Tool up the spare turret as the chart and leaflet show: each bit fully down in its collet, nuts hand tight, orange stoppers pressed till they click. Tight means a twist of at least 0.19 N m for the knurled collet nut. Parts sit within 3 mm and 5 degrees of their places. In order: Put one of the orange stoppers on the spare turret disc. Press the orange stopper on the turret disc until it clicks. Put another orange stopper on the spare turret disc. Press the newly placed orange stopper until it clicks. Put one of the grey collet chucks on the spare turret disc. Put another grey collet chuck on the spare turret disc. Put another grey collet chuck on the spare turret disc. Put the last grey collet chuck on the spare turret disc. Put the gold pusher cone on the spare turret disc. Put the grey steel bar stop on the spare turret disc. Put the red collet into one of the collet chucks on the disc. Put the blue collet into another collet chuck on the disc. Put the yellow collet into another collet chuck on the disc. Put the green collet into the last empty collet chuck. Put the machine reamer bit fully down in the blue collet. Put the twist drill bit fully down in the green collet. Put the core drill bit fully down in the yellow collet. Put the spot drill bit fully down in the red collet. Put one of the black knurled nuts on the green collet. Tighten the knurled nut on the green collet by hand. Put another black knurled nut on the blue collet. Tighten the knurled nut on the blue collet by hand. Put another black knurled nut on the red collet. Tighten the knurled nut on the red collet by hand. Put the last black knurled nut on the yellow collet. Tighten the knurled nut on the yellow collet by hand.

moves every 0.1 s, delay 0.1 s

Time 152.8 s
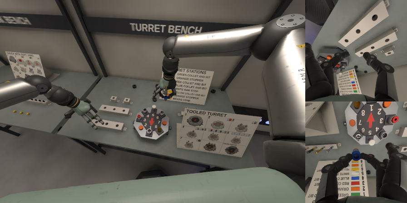C550 R519618361501600499401501515017t500482644i523579645m500517646r477580644e577523322 L409637340528594518443501582036t500527645i523398629m500474646r477397629e362546261 E495550

R448509504e448509506
R452520504e448517505
R459530503e455523503
R471542501
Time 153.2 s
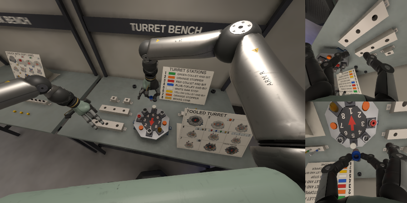C550 R494625363501600499401501515017t500482644i523579645m500517646r477580644e550530325 L410637340528594518443501582036t500527645i523398629m500474646r477397629e362546261 E495550

R482547501501501501500
R492544501
R498537500
R501520499
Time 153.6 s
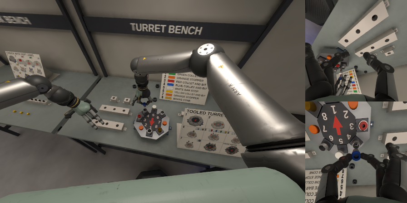C550 R486642364501600499401501516017t500482644i523579645m500517646r477580644e543541326 L410637340528594518443501582036t500527645i523398629m500474646r477397629e363546261 E495550

hold
hold
hold
hold
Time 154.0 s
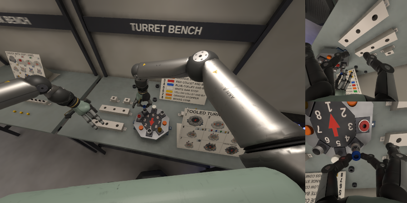C550 R486648364500600500401500516017t500482644i523579645m500517646r477580644e542544326 L410636340528594518443501582036t500527645i523398629m500474646r477397629e362546261 E495550

hold
R502500499
R503500500
R503499499
hold
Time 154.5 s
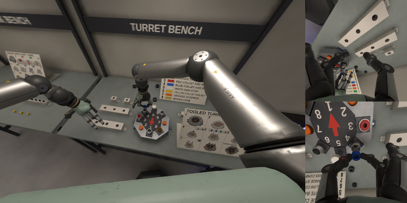C550 R486648364500600500401500516017t500482644i523579645m500517646r477580644e543544326 L410637340528594518443501582036t500527645i523398629m500474646r477397629e362546261 E495550

hold
hold
R502501499
R502503499500500501500
R502504499500500502500
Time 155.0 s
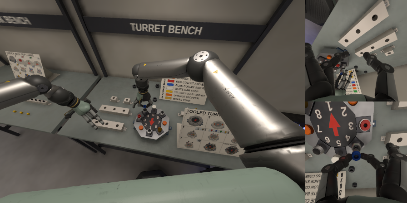C550 R486649364500600500401500516017t500482644i523579645m500517646r477580644e543545326 L410637340528594518443501582036t500527645i523398629m500474646r477397629e362546261 E495550

R501504498499500502500
R502504498
R501504498500500501500
R501504499
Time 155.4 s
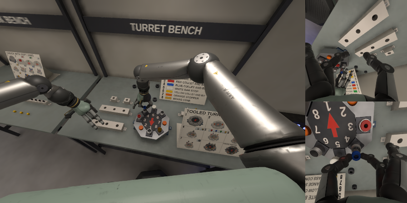C550 R486651364498600499401498516017t500482644i523579645m500517646r477580644e544546326 L410637340528594518443501582036t500527645i523398629m500474646r477397629e362546261 E495550

R501504499
R502504499
R502504499
R501504499
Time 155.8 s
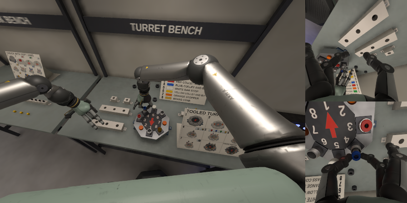C550 R486653364498600499401498516017t500482644i523579645m500517646r477580644e544548327 L410637340528594518443501582036t500527645i523398629m500474646r477397629e362546261 E495550

R501504498
R501504498
R501504499
R501504499
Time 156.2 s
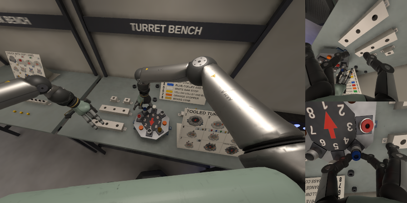C550 R486655364498600499401498516017t500482644i523579645m500517646r477580644e544549326 L410637340528594518443501582036t500527645i523398629m500474646r477397629e362546261 E495550

R502504499
hold
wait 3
Rt500524488i500499500m500464480
Rt500510496m500484494
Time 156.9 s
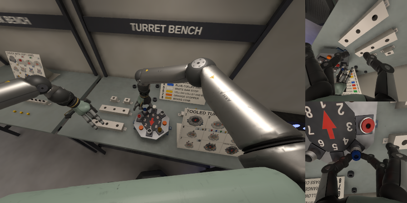C550 R486657364498600499401498516017t500482644i523578645m500517646r477580644e543550326 L410637340528594518443501582036t500527645i523398629m500474646r477397629e362546261 E495550

Rt500499500i500501500m500499500
R501499499500501500500i500501500m500501500
hold
Rt500499500
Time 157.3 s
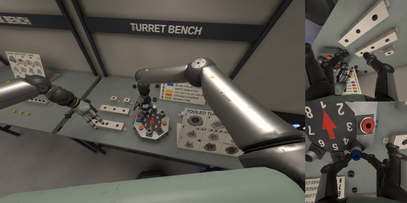C550 R486657364498600499402498517022t500480644i523579645m500520646r477580644e543550326 L410637340528594518443501582036t500527645i523398629m500474646r477397629e362546261 E495550

Rt500498500m500501500
Rt500494500i500505497m500505500r500505497
Rt500493500i500514492m500506500r500513492
Rt500495501i500514492r500514492
